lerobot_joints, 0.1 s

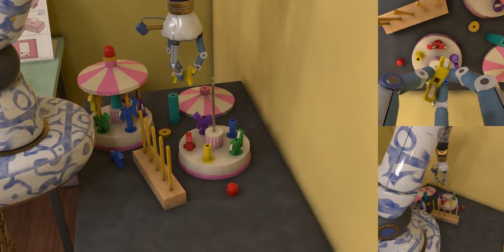R joints 33 29 59 111 -30 57 -18, 457 100 253, -1 0 -100, 53 85 0, 17, tips 0 -19 147, 12 8 146, -13 9 146. Torso joints 570. Base. Camera 313 -905 759, 12 83 -55, 98 -18 -4
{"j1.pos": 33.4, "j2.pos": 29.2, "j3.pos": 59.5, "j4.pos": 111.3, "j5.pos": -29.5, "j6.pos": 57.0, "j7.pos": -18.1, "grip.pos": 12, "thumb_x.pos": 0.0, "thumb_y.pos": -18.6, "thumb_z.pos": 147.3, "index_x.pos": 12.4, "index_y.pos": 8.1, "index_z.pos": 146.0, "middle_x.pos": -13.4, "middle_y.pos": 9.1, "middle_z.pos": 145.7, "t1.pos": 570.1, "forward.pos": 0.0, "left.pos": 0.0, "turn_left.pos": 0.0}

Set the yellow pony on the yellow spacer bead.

{"j1.pos": 35.1, "j2.pos": 33.0, "j3.pos": 56.5, "j4.pos": 110.2, "j5.pos": -33.8, "j6.pos": 55.4, "j7.pos": -23.9, "grip.pos": 2, "thumb_x.pos": 0.0, "thumb_y.pos": -13.7, "thumb_z.pos": 145.5, "index_x.pos": 12.1, "index_y.pos": 4.6, "index_z.pos": 145.1, "middle_x.pos": -12.6, "middle_y.pos": 6.5, "middle_z.pos": 145.2, "t1.pos": 570.1, "forward.pos": 0.0, "left.pos": 0.0, "turn_left.pos": 0.0}
